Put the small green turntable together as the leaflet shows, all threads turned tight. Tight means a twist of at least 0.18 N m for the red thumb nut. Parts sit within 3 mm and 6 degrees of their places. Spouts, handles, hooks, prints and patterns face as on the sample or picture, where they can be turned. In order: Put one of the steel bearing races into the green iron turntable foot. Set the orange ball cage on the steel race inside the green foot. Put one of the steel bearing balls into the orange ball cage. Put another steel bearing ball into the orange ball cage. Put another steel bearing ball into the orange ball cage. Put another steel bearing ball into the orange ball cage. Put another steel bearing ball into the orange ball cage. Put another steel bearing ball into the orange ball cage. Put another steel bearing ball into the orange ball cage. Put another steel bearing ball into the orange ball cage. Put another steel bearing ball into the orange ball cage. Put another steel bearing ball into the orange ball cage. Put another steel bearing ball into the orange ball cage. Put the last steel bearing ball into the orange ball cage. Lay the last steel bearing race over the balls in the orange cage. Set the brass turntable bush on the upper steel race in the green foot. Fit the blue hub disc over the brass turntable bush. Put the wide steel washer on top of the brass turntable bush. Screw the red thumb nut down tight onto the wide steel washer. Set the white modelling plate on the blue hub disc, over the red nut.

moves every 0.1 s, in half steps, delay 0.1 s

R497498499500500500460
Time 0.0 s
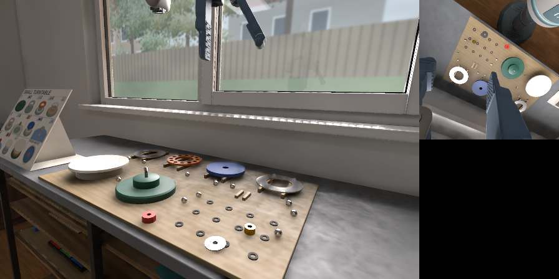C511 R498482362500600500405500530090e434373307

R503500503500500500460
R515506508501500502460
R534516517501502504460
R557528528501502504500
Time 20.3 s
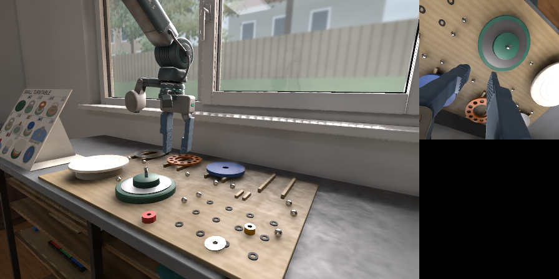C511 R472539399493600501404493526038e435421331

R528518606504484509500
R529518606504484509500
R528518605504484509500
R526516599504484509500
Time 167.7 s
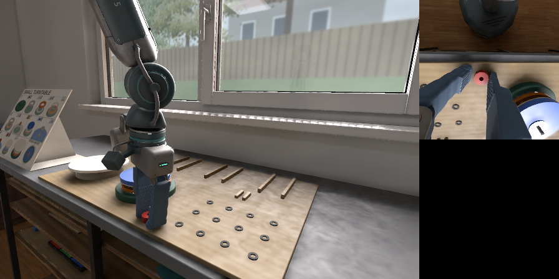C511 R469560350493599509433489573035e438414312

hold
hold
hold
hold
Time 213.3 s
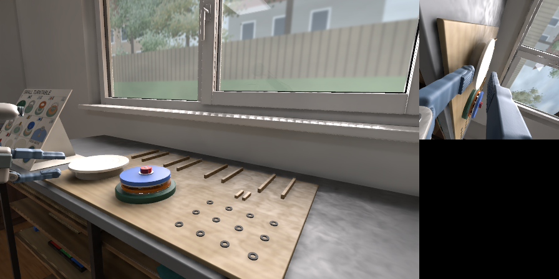C511 R397546396572519567513402513031e357440345

R524506515502500497500
R522502514502500497500
R519498515
R517498511
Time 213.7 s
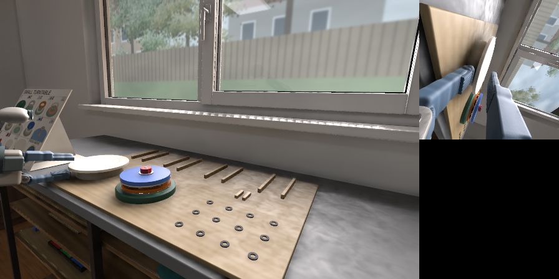C511 R402548400572516567511401511031e359443350

R514496509500498500493
R508496505
R506492502502500501485
R504490500
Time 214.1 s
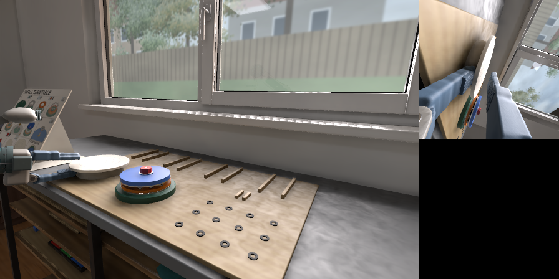C511 R404548402572515568511401511025e362443351

R503490499500500500492
R503492499
R503492499500500500492
R503490499
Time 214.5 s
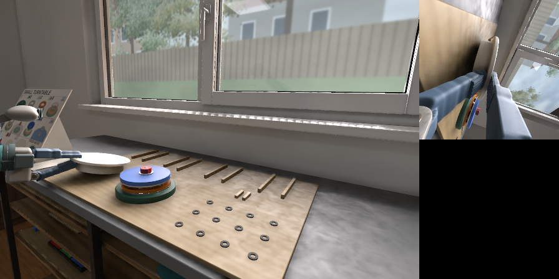C511 R405546403572516568511401511008e363442351

R503490499
hold
hold
hold
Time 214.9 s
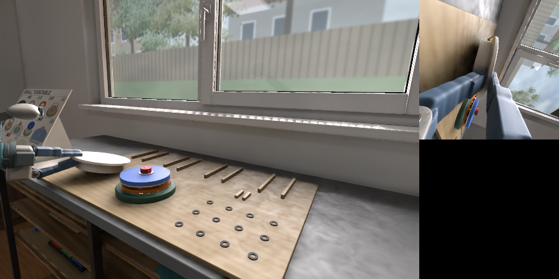C511 R405545403572516568512401511007e364440350

R501486498504500498500
R501476498506500494500
R501468498508500491500
R502464497509500489500
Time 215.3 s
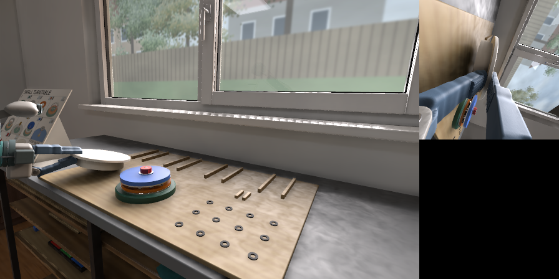C511 R405543403572513568510401509007e364440350

R502454497507500493500
R506446494505502496500
R535448479504514498500
R566456463504526498500
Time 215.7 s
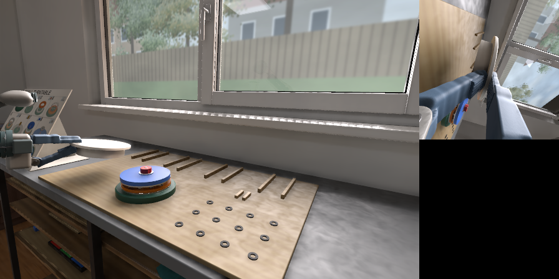C511 R406534402574508567506400505007e366436347

R589468451502536497500
R598476445501540498500
R602482442503542499500
R602482440503542499500
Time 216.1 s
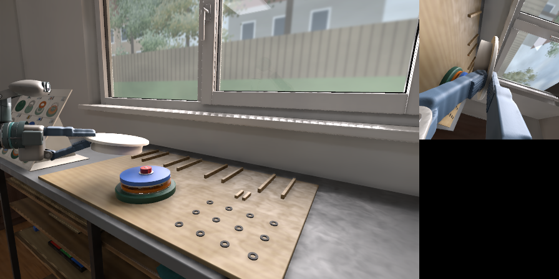C511 R424528393588507547506400504007e374431345

R594484443501540498500
R585486447500536498500
R568498458502528498500
R550510469502522498500
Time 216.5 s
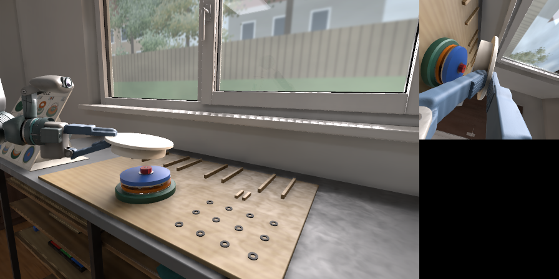C511 R443526382597507521507400501007e385429347

R526518484
R510516492
R502510496
hold
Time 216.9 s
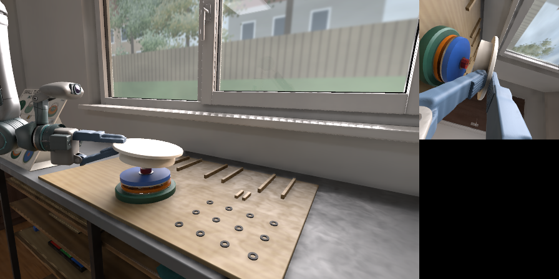C511 R448529379599507515507400500007e388432351

hold
R500496498500502498500
hold
R500496498500500498500
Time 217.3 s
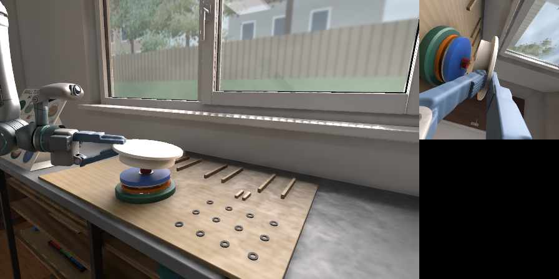C511 R448530379599507514507400501007e388432352

R502496498
hold
hold
hold
R500506498500500500500
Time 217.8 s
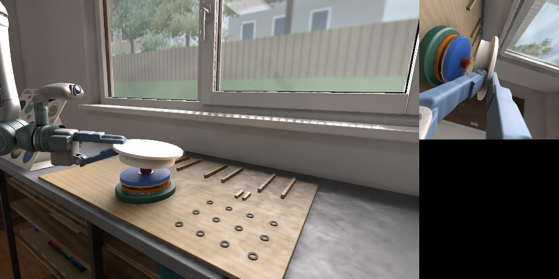C511 R448530379599507514507400501007e388432352

R500516496
R502522496500500500500
R502524498500500502500
R502520498
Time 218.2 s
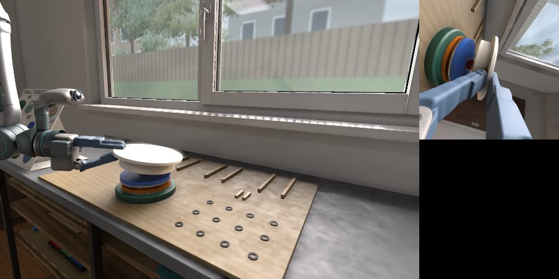C511 R448534379599508514508400501007e388435354

R500518498
R496514496502500498500
R492512496502500496500
R490510496500500494500
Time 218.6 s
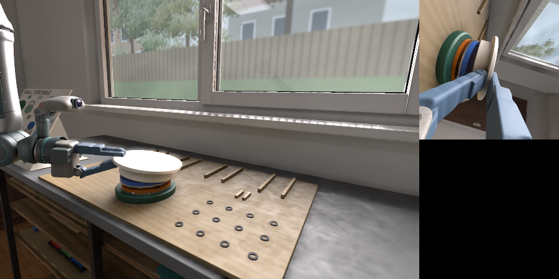C511 R447538379599508514508400501007e387438357

R490510496500500494500
R494510496502500494500
R496510496502500496500
R500508498502500496500
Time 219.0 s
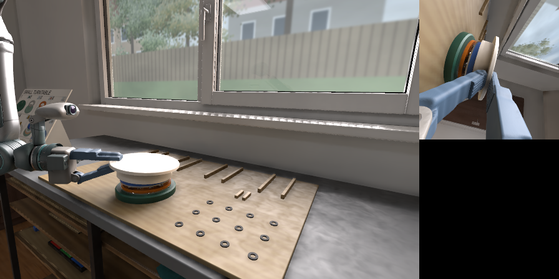C511 R445540379599504514504400500007e384443361

R502506498502500496500
R502502496500500496500
R502500496
hold
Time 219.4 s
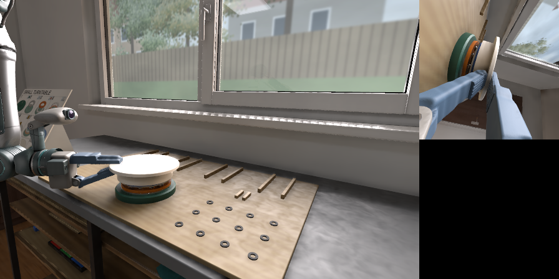C511 R445542379599501514501400500006e383446363

hold
R502498498500500500510
R500498498500500500504
R500496498500500500508
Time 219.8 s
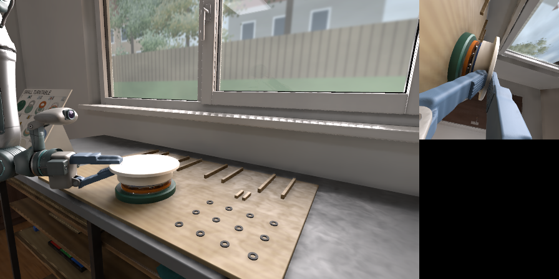C511 R445542379599501514501400500006e383447363

R498496498
R496498498500500500510
R492498496
R488494495500500500508
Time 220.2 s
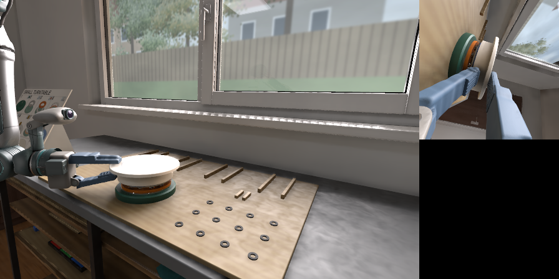C511 R444542379599501514501400500021e382446363

R480492493
R474492495
R470492495
R472492493500500502532
